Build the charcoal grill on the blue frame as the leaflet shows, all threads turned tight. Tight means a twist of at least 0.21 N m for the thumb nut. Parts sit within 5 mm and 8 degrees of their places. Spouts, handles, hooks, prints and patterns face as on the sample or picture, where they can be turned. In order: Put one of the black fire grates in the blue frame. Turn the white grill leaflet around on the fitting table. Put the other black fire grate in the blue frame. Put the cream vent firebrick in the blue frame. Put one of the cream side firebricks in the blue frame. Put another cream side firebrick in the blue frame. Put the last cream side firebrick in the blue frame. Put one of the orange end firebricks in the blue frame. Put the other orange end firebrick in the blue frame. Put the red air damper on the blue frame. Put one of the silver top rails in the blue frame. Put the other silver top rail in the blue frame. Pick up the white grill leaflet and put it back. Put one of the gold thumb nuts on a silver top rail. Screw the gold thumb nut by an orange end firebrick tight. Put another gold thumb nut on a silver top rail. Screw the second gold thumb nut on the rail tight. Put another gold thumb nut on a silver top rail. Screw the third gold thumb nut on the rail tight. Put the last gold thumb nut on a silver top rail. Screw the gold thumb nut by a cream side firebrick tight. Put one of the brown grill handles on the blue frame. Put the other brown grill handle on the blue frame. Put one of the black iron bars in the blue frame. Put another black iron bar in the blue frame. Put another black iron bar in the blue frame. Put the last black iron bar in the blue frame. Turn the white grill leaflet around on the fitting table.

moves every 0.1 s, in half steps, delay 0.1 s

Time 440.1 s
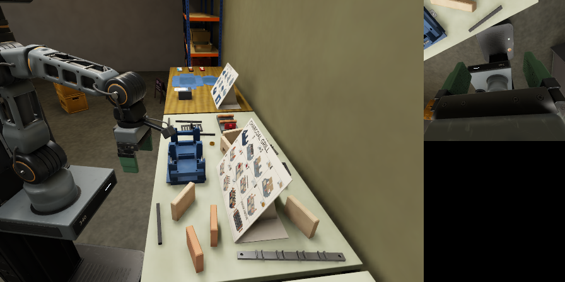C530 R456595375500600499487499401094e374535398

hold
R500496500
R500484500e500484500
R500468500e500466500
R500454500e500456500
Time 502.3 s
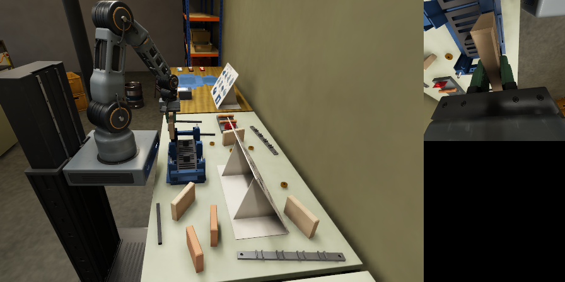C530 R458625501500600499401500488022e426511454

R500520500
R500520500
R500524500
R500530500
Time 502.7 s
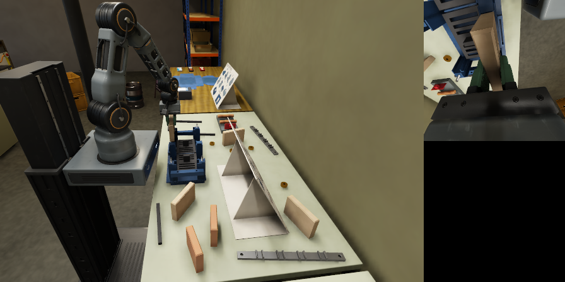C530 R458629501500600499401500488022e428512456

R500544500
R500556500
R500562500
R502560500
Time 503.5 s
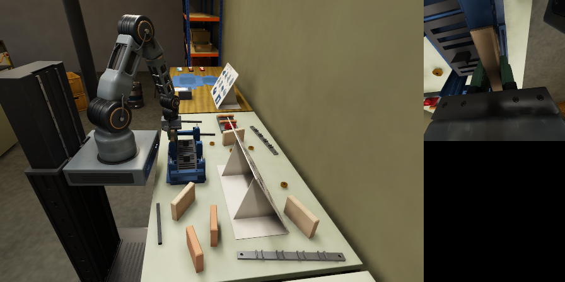C530 R458649500500600499401500488022e439522472

hold
hold
R500500500500500500512
hold
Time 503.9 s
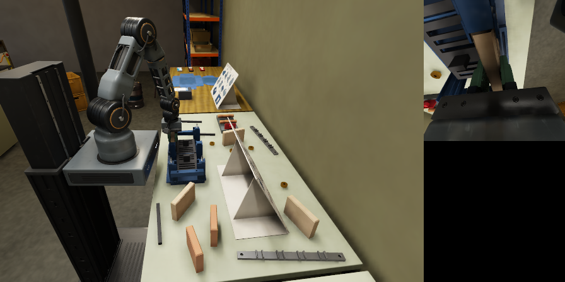C530 R458652501500600499401500488022e440523474

hold
hold
hold
hold
hold
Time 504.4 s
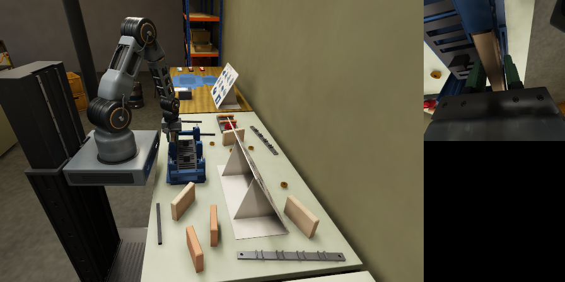C530 R458652501500600499401500488034e440523474

hold
R500486500
R500472500500500500512
R502460496
R506456490498502500500
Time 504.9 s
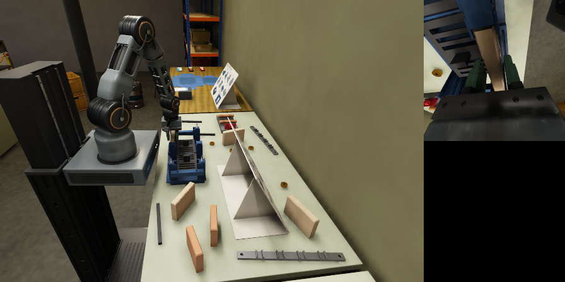C530 R458649501500600499401500488034e438521472

R515462475498506500500
R526472459500508500500
R540482438500512500500
R545488420500516500500
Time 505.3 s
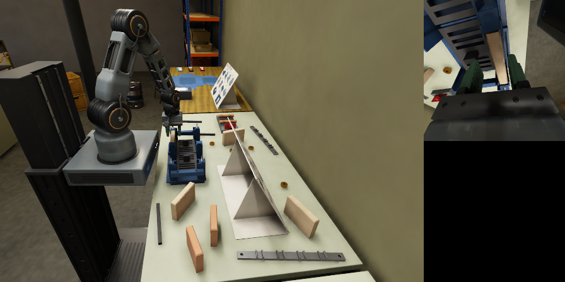C530 R461641496500600499400500492046e436517463

R546492408500518500500
R546494402500518500500
R542498400500518500500
R538500398498518498500
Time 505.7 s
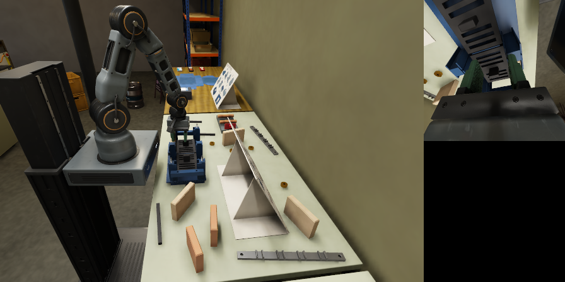C530 R471639477500600499400500504046e438514453

R534502397498518498500
R530502395500518500500
R526504393500520500500
R522504391498520498500
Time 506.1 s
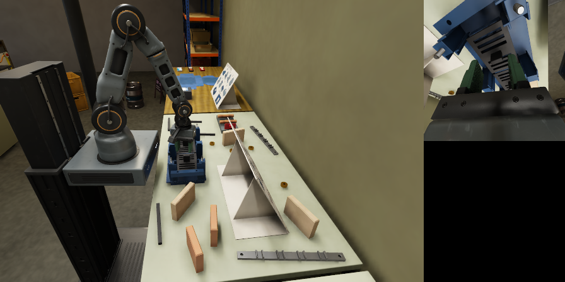C530 R478639455500600500401500517046e441513444

R516506391498518498500
R512506391498518500500
R510508392498518500500
R506510392498518500500
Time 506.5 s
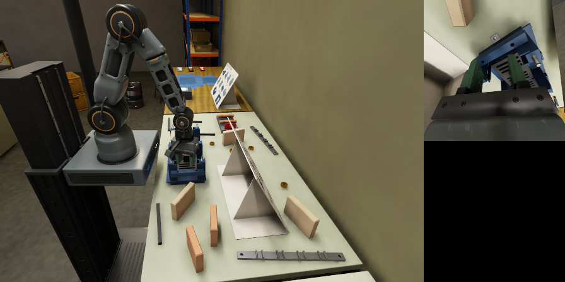C530 R482640432500600500405500531046e444514434

R498514400498518500500
R496514412498516500500
R495516434498510500500
R498514454498508500500
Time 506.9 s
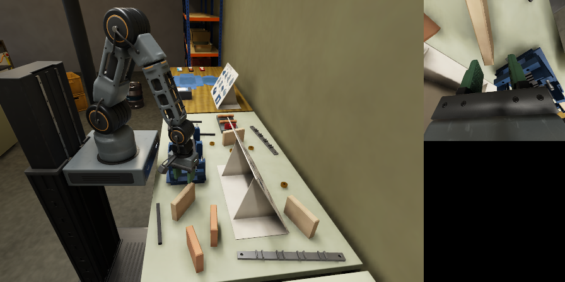C530 R481643411499600500410500543046e446516424

R499514472
R497514482500504500500
R500510490
hold
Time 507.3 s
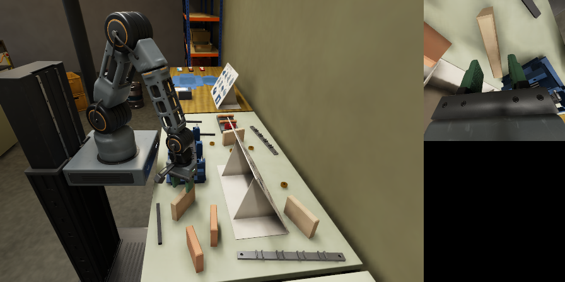C530 R481646404499600500411500546046e449518419

hold
hold
R500514502
R500530502
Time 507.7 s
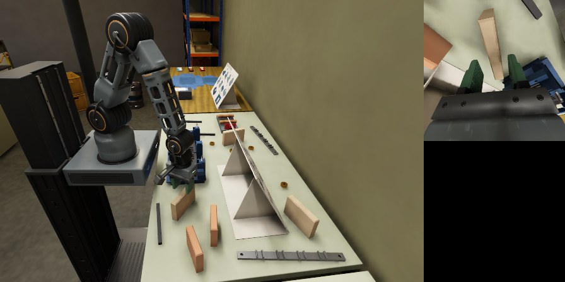C530 R481647403500600500412500547046e449519419

R500540500
R500542500
R500536500
R500524500
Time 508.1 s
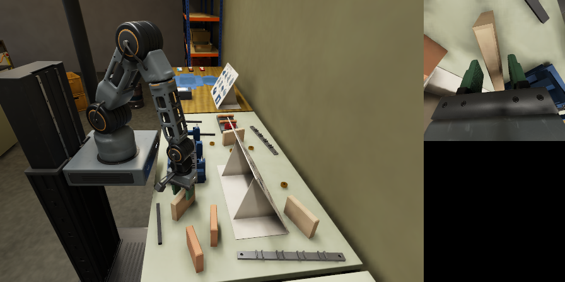C530 R481655404499600500412499547046e456523416

R500512500
hold
hold
R500498500498498498460
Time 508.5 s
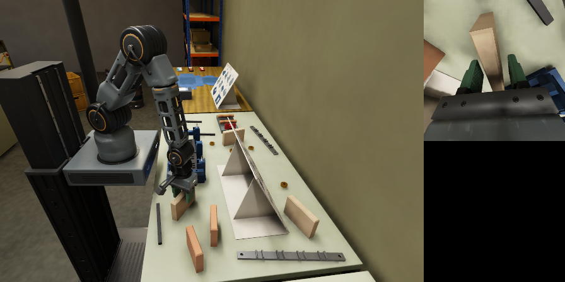C530 R481658404499600500412500547046e459526414

R500498500500498498460
R500500500500500500460
hold
R500500500500500500460
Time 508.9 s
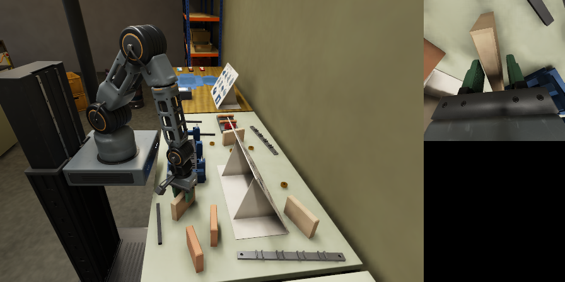C530 R481658404500600499411500546037e459525415

R500500500500500500467
hold
hold
hold
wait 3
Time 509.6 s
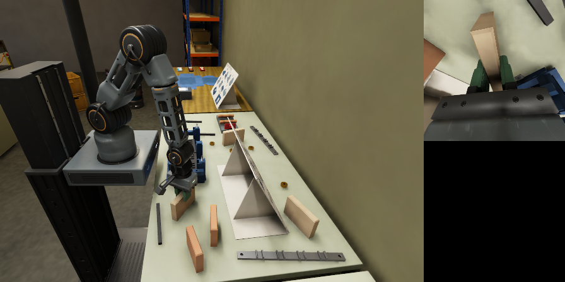C530 R481658404500600500411500546022e459526415

R500484500
R500466502
R502442510500496500500
R505424522500494500500
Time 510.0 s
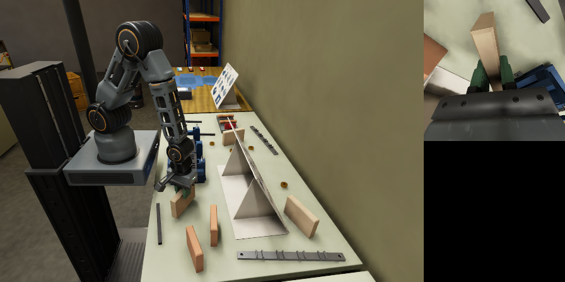C530 R481653404500600499411500546022e456523416

R508414540500490500500
R512412554500484500500
R515414565500482500500
R517418571500480500500
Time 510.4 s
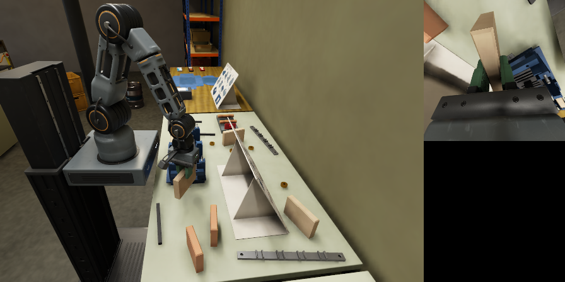C530 R483634413500600499407501538022e441514426

R517424577502478500500
R519428583502476502500
R520432587502476502500
R522436589500474500500
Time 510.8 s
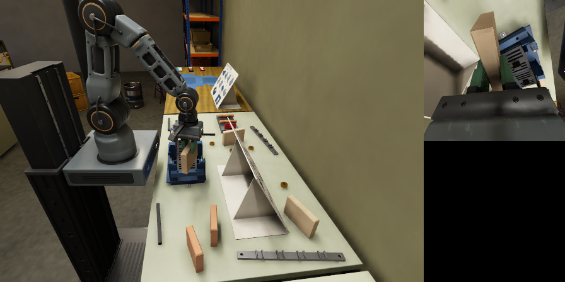C530 R487618430500600499403500522022e427509434

R522442593502474500500
R522452595502474500500
R522470591502474500500
R519490583500476500500
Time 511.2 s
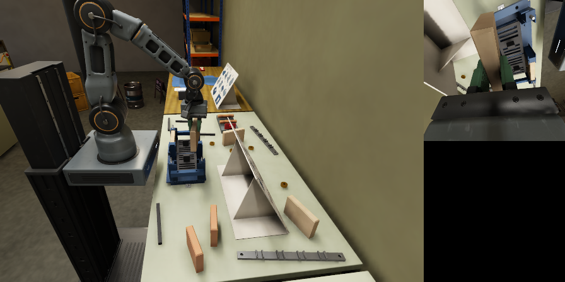C530 R491607449500600499400500504022e421509437

R517516567500482500500
R514536551502486500500
R509554536502490500500
R507564526500492500500
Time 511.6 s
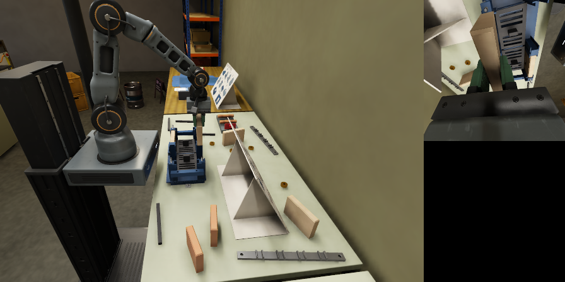C530 R494611463500600499400500491022e428510440

R503558514
R502544506
R500532502
R500522502
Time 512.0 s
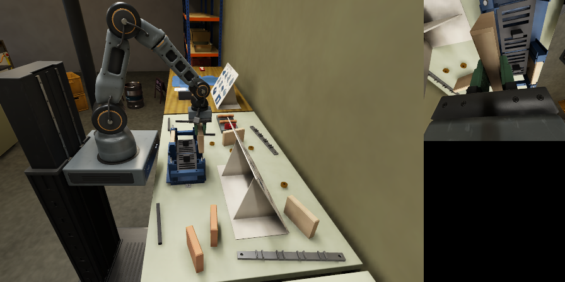C530 R495623465500600499401500488022e437512444

R500512500
hold
hold
hold
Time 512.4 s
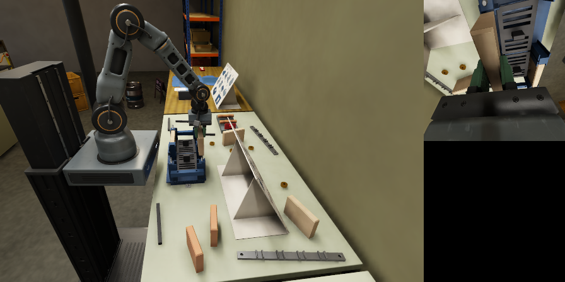C530 R495625466500600499401500488022e440513445

R502506500
R502514502502498502500
R502518502
R500518500
R498524498
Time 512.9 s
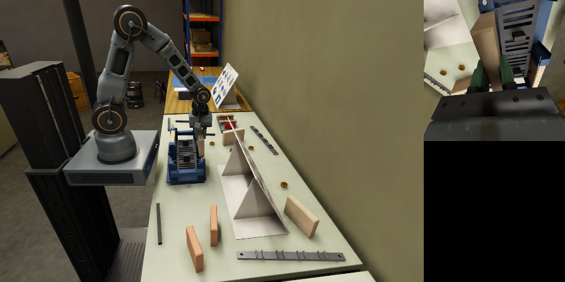C530 R495628466499600500401499487022e442514446

R500532500
R500544500
R500556500
R500562500
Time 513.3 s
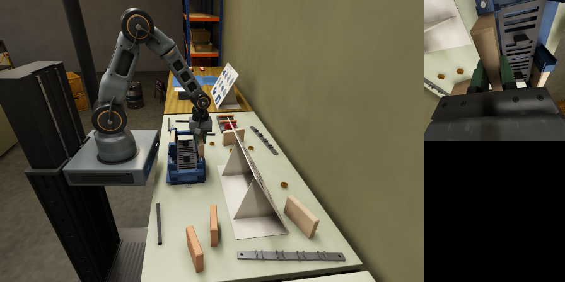C530 R495635466499600500401499487022e447517448

R500560500
R500550500
R500540500
R500526500
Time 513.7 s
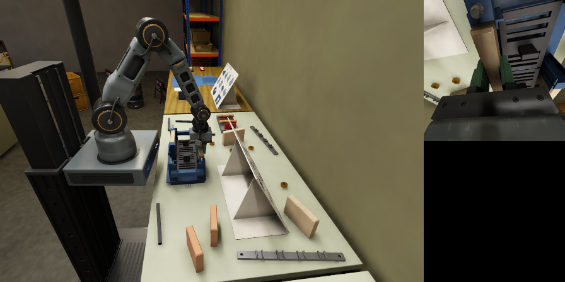C530 R495648466499600500401499487022e457523452

R500514500
R500504500
hold
R500500500
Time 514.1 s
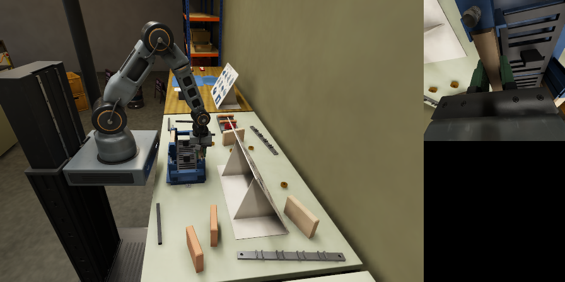C530 R495652466500600500401499487022e460525453

hold
R500500500500500500512
hold
hold
hold
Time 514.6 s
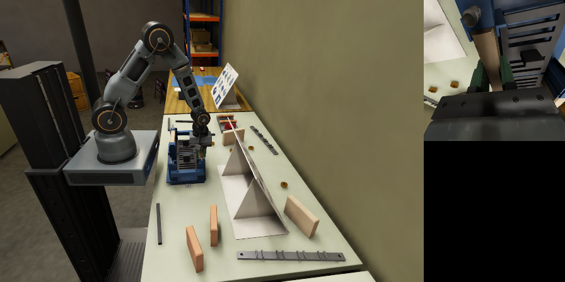C530 R495652466500600500401500487022e460525453

hold
hold
hold
hold
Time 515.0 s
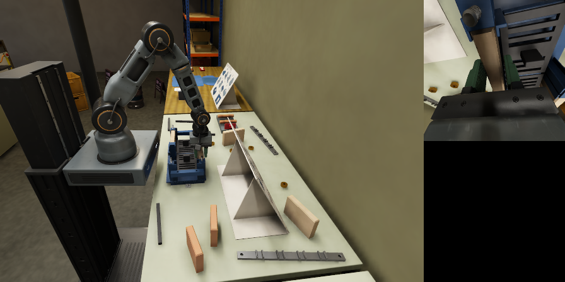C530 R495652466500600500401500487034e460525453

hold
R498486500
R498470500500500500512
R498454504500494500500
R498450508500488500500
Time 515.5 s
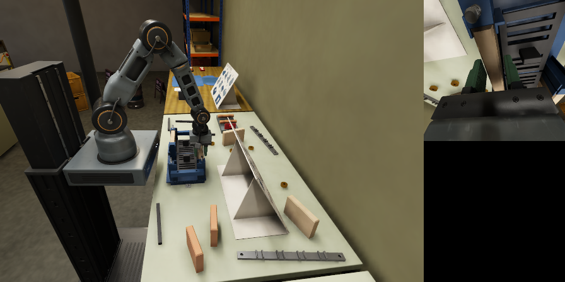C530 R495649466500600500401500487034e458523452

R499460516500478500500
R499476524500470500500
R499486528500464500500
R501492528500462500500
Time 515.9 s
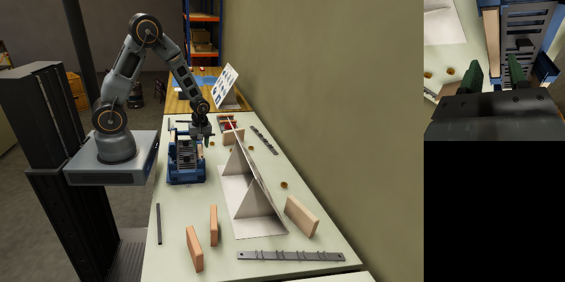C530 R495641469500600500404500473046e451519451

R503494528500462500500
R505496530500462500500
R507498532500460500500
R511500532500460500500
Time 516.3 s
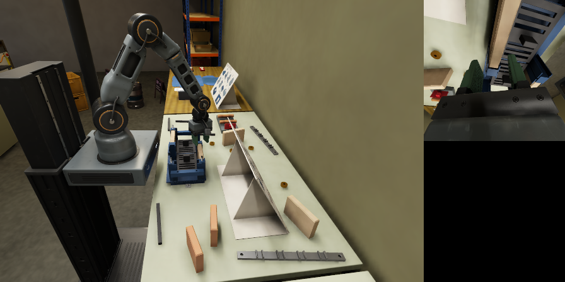C530 R495639475500600499415500447046e451520454

R515500531500462500500
R519500533500462500500
R524502537500462500500
R530502539502462500500
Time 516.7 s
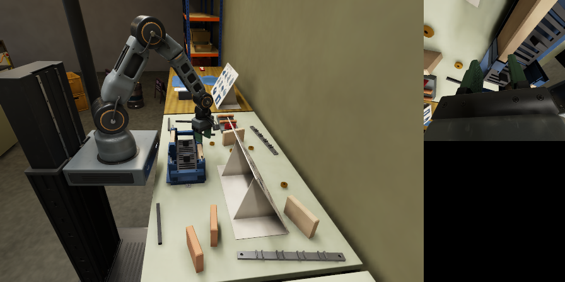C530 R498639482500600499434499425046e452522457

R534502541502462500500
R536502543500462500500
R538504547500462500500
R544504550500462500500
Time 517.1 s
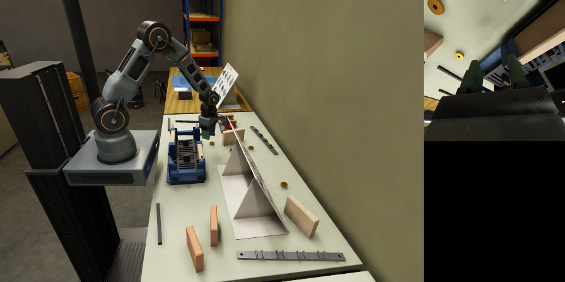C530 R505640491500600499458499409046e457526462

R548504552500462500500
R550504554500460500500
R554506558502460498500
R558506560502462498500
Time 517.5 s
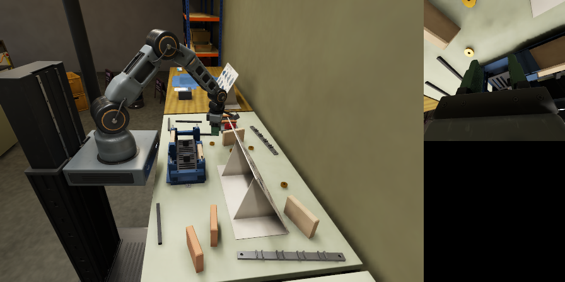C530 R515641502500600499486499401046e462533467

R561508562500462500500
R561508564500462500500
R561510564500464500500
R558512560500466498500
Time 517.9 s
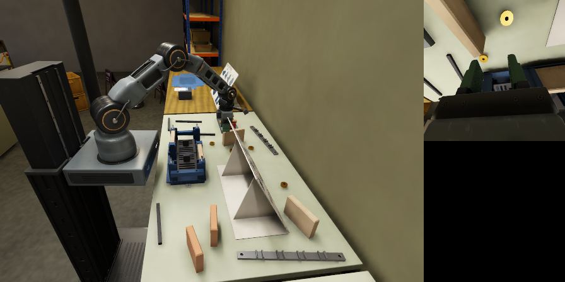C530 R527643515500600499514499401046e469546474

R548514550502472498500
R536514539502478500500
R523512525500486500500
R515512515500492498500
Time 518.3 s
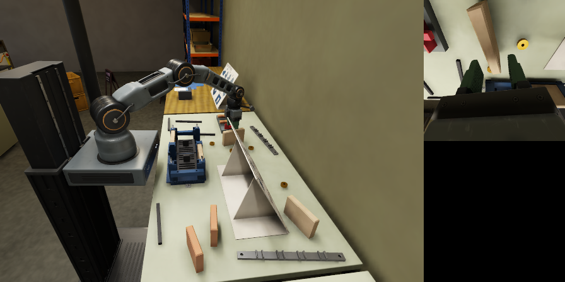C530 R538646526500600499535499406046e474562480

R506508508
hold
hold
hold
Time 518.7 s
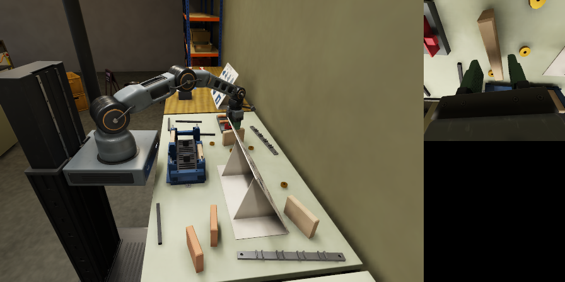C530 R539648528501600499538499408046e475566481

R502512500500498502500
R502528500
R500540498
R500540498
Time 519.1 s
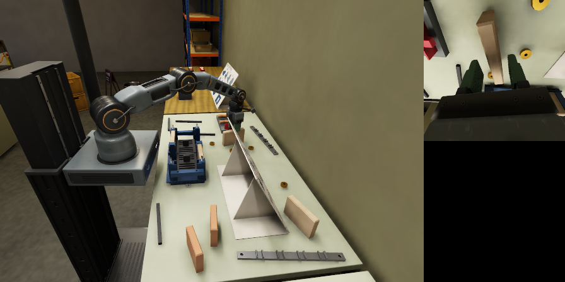C530 R540651528500600499539499408046e476569481

R500534500
R500524500
R500512500
hold
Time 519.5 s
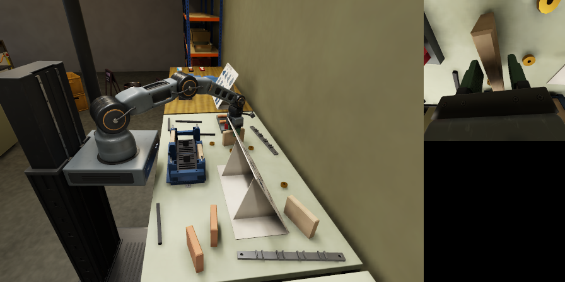C530 R539658528500600499539499408046e477573482

hold
R500498500502500500460
R498498500502500500460
R500500500500500500460
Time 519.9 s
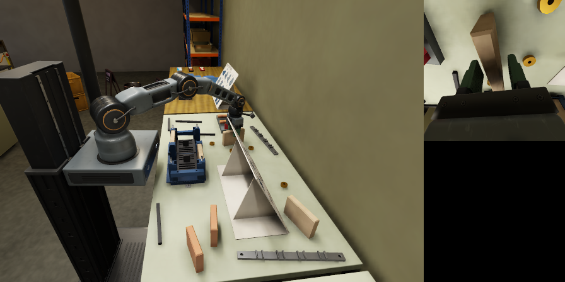C530 R539658528500600500539500408046e477573482

hold
R500500500500500500460
R500498500500500500466
hold
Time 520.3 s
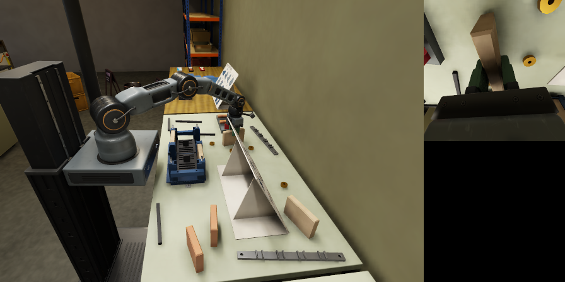C530 R539658528500600500539500408022e477573482

R500500500
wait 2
R500484500
R498468498500498500500
R490452494500492500500
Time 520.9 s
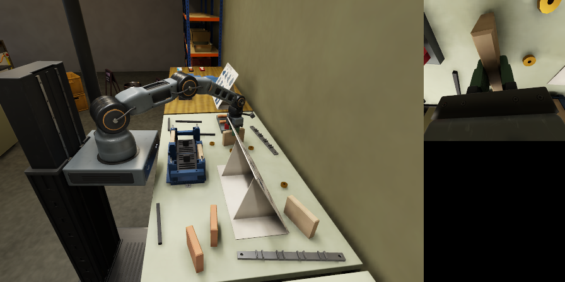C530 R539657528500600499539500408022e477573482

R478444489500484500500
R463442483500474500500
R455446478500466500500
R451452474500464500500
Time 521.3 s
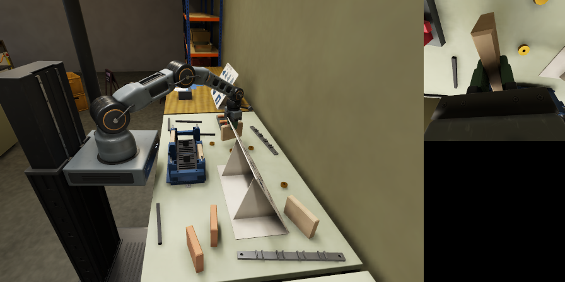C530 R535646526500600500550500413022e473559480

R449454474500462500500
R449456474500462500500
R449458476498462500500
R449460476498462500500
